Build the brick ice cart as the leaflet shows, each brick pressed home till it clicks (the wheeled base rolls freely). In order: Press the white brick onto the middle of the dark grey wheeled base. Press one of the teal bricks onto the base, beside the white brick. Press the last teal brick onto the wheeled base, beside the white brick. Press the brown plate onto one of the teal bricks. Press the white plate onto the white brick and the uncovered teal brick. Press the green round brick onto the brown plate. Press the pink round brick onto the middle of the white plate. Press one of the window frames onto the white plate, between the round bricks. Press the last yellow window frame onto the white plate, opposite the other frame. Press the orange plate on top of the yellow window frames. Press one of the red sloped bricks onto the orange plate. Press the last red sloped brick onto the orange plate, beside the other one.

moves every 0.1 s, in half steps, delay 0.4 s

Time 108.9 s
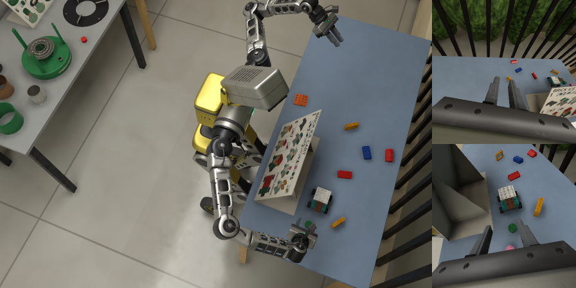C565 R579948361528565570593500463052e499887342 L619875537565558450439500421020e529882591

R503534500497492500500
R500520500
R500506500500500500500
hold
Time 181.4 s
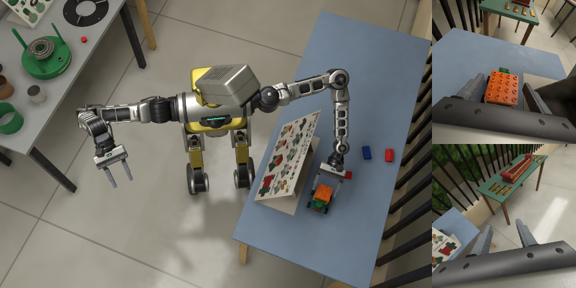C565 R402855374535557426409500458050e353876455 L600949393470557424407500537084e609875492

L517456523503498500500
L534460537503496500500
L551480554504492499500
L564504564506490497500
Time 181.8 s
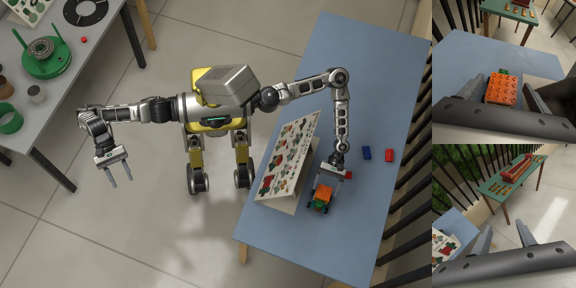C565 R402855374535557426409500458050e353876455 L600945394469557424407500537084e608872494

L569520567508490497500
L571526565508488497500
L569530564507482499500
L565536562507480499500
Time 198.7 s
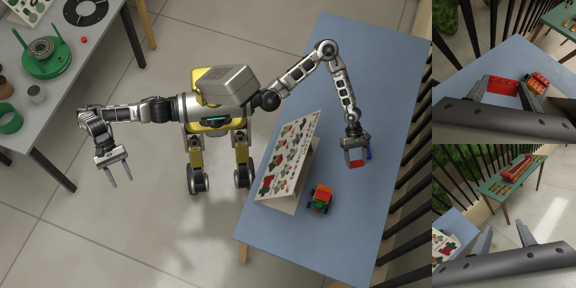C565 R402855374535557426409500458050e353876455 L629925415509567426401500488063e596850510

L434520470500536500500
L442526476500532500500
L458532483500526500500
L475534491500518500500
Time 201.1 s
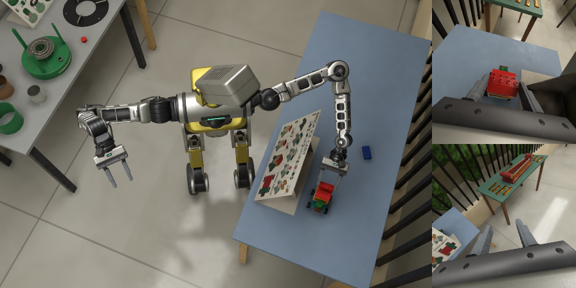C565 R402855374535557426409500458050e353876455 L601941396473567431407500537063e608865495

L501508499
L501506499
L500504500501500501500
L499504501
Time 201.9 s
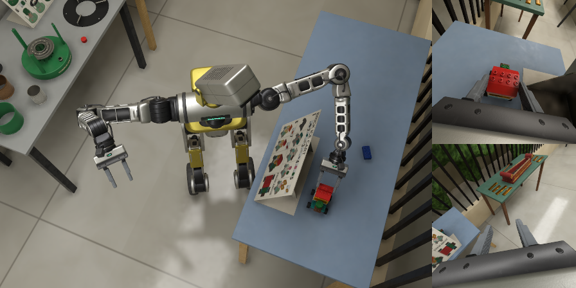C565 R402855374535557426409500458050e353876455 L601945396473567431407500537063e609867493

L499518501503500500500
L499528504
L499536507507500499500
L499540510
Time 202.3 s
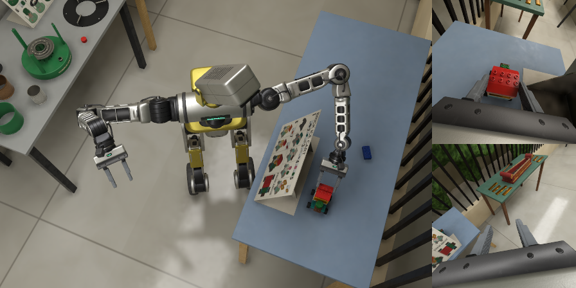C565 R402855374535557426409500458050e353876455 L601945396473566430407500536063e609867493

L499542510
hold
hold
L499532507
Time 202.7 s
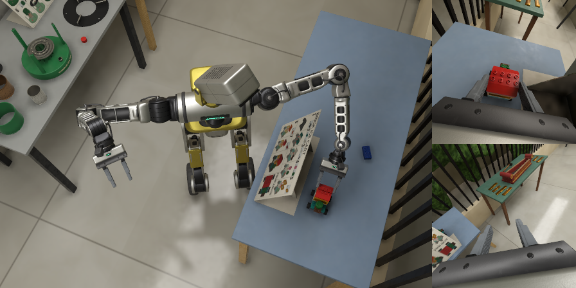C565 R402855375535557426409501458050e353876455 L601945396473566430407500536063e609868493

L500522506507500499500
L500516503
L500510500503500500500
L500508500
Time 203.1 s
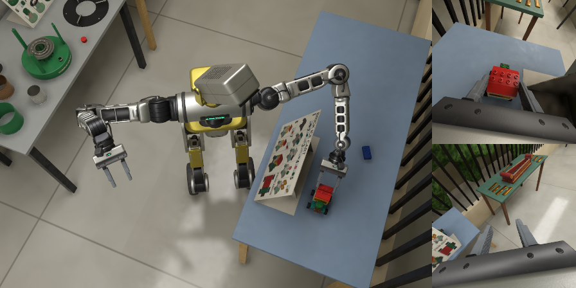C565 R402855375535557426409501458050e353876455 L601945396473566430407500536063e609868493

hold
hold
hold
L501502501
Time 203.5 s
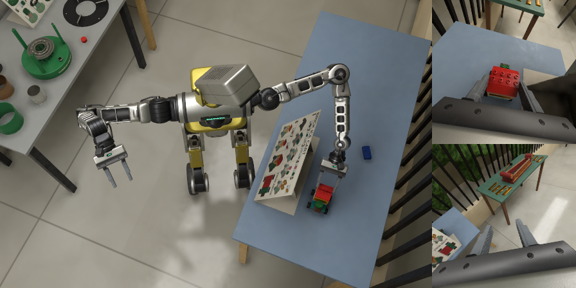C565 R402855374535557426409500458050e353876455 L601945396473566430407500536063e609867493

L501496501
L500492500
L499492501
L500496500
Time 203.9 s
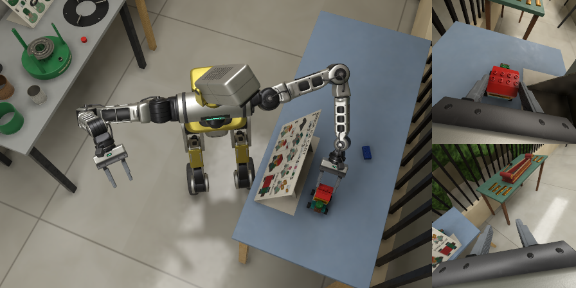C565 R402855374535557426409500458050e353876455 L601945396473567430407500536063e608867493

L499500499
L499504499
L499506499
L500506500
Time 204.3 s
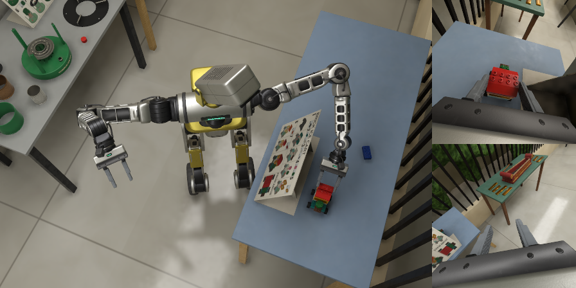C565 R402855374535557426409500458050e353876455 L601943396473567431407500536063e608866493

L500506500
L500506500503500500500
L500504500
hold
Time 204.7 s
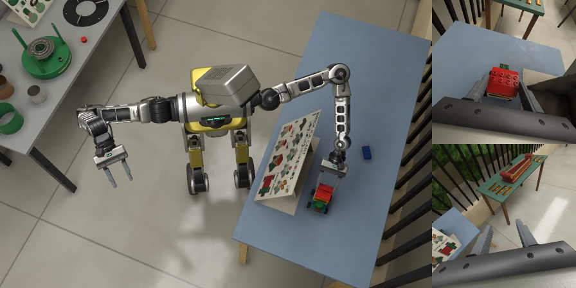C565 R402855374535557426409500458050e353876455 L601944396473567431407500536063e609866493

L500502500500500500500
hold
hold
L499510501
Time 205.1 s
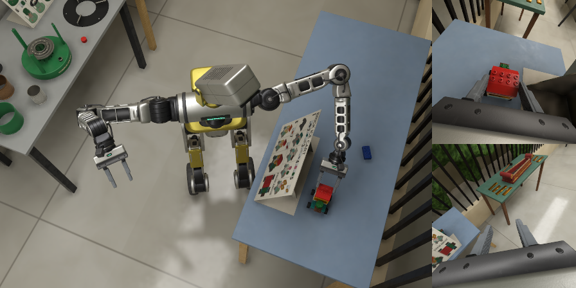C565 R402855374535557426409500458050e353876455 L601945396473568432407499536063e609866492

L500516503
L499526504503502500500
L497534506507502501500
L496534507
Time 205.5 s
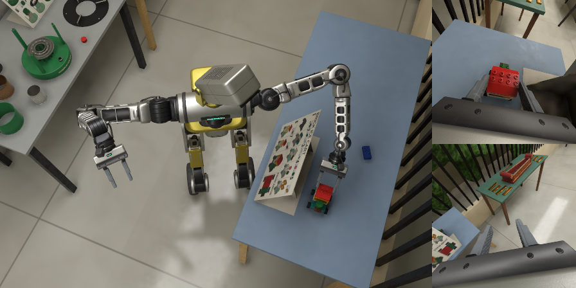C565 R402855374535557426409500458050e353876455 L601945396473567431407500536063e609867492

L497534508
hold
hold
L499524507
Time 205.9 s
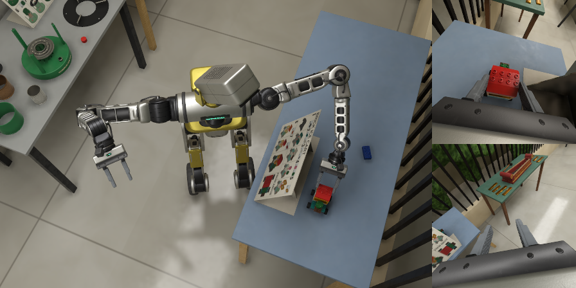C565 R402855375535557426409501458050e353876455 L601946396473567431407500536063e609867492

L499514504506500500500
L499508501
L499502499503500500500
L500500500
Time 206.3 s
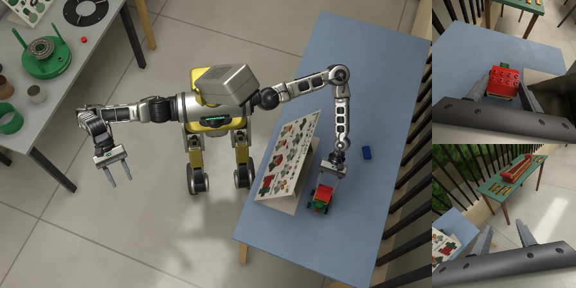C565 R402855375535557426409501458050e353876455 L601946396473567431407500536063e609867492

hold
hold
hold
hold
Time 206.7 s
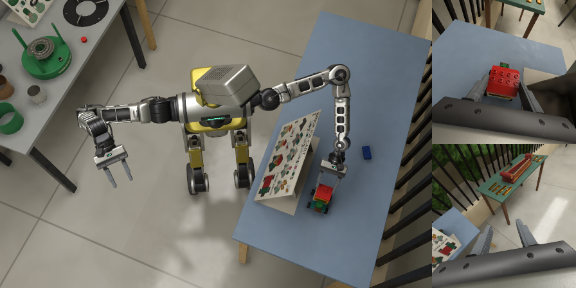C565 R402855374535557426409500458050e353876455 L601946396473567431407500536063e609867492

L500502500501500501520
hold
hold
hold
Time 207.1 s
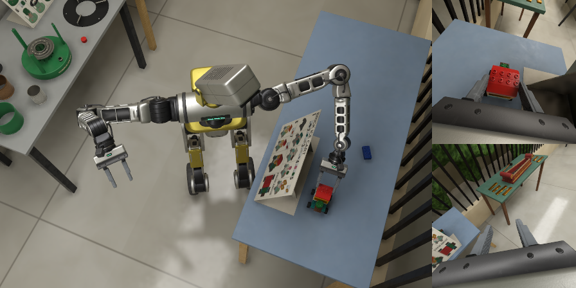C565 R402855374535557426409500458050e353876455 L601946396473568431407500536063e609867492

L501494501
L503476506
L507458516
L518452533
L531454551
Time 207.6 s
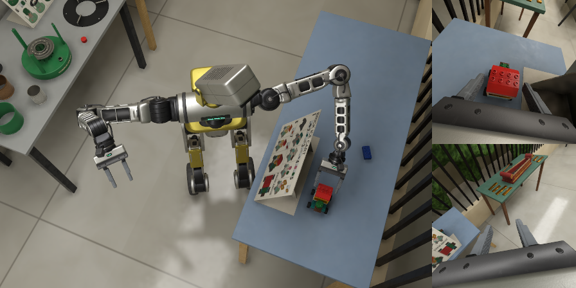C565 R402855374535557426409500458050e353876455 L601946396473568432407499536083e609867492

L542464571
L551474585
L552482586
L549486578
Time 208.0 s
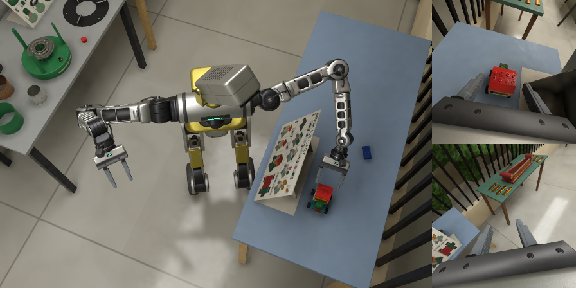C565 R402855374535557426409500458050e353876455 L604937401473568432407500536083e605861500

L539490562
L528494545
L514496523
L504500507
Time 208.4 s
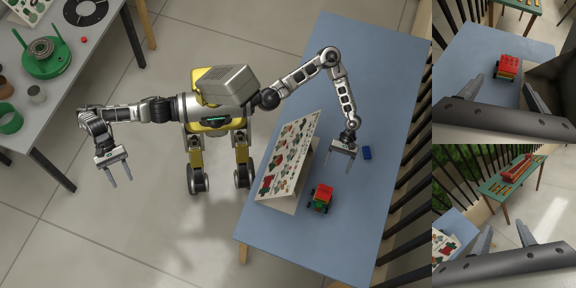C565 R402855374535557426409500458050e353876455 L614932419473568432407500536083e598860512

L500500500500500500500
hold
L500500500
hold
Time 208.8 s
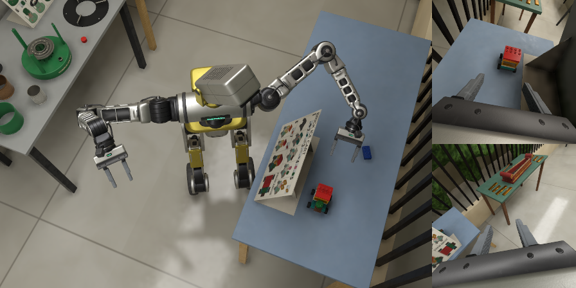C565 R402855374535557426409500458050e353876455 L619930427473568432407499536083e595860515

hold
hold
hold
hold
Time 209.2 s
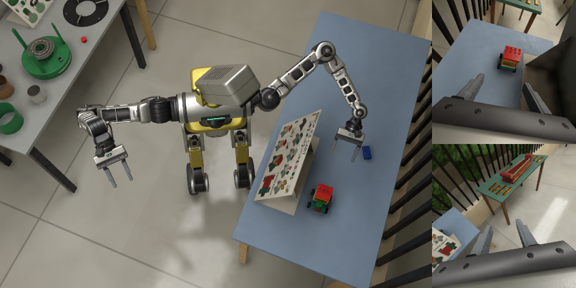C565 R402855374535557426409500458050e353876455 L619930427473568432407499536083e595860515

hold
hold
hold
hold
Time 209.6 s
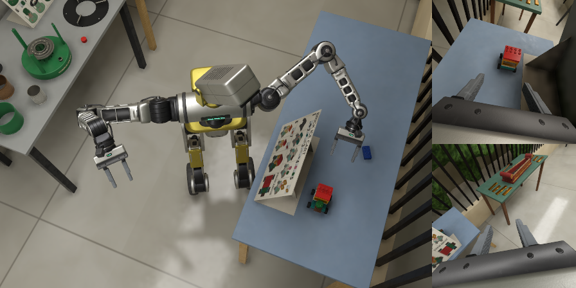C565 R402855374535557426409500458050e353876455 L619931427473568432407499536083e595860515

done
